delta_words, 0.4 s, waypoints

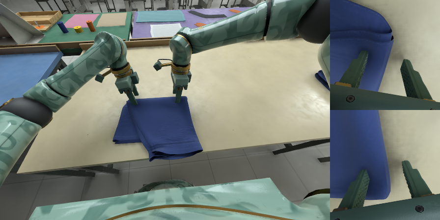R 52 387 327, -3 98 -17, -10 17 98, 53. L -134 388 316, 16 97 -16, -8 17 98, 53. Base. Head -6 57. Camera 420, 0 84 54, 100 0 0

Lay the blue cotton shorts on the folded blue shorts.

R right 1 down 8 near 1 tipaway 0 L down 9 tipaway 0 B500500500
